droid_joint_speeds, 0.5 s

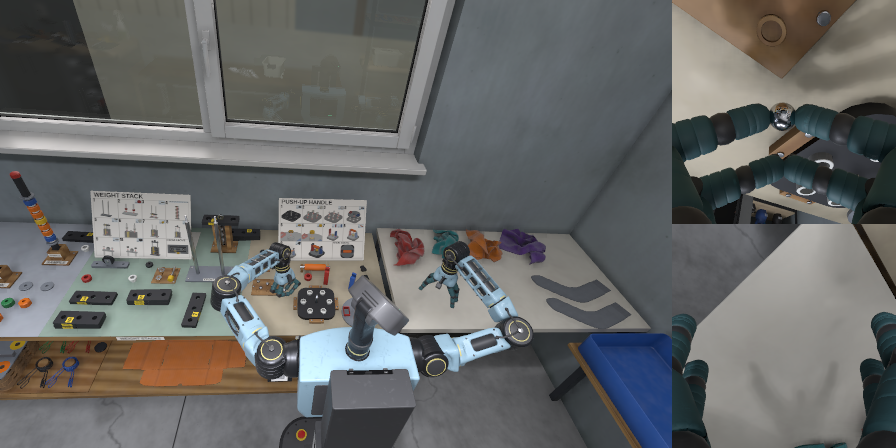R joints -22 99 43 113 -73 106 161, 378 -381 207, -1 0 -100, 65 76 -1, 112, tips 19 -66 131, 19 66 131, -19 66 131, -19 -66 131. L joints 95 42 -104 81 -71 83 -15, 506 204 32, -18 -15 -97, 63 -78 0, 12, tips 19 13 109, 19 -15 109, -19 -6 108, -19 7 108. Torso joints 539. Base. Camera -457 186 1236, 76 -12 -64, -7 -99 10

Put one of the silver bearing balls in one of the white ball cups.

[0.00, 0.00, 0.00, 0.00, 0.00, 0.00, 0.00, 0.00, 0.000, 0.000, 0.000, 0.000, 0.000, 0.000, 0.000, 0.000, 0.000, 0.000, 0.000, 0.000, 0.07, -0.15, 0.08, 0.56, -0.01, 0.04, 0.09, 1.00, 0.000, 0.000, 0.000, 0.000, 0.007, -0.006, 0.000, 0.005, -0.005, 0.000, -0.005, -0.005, 0.000, 0.000, 0.000, 0.000]
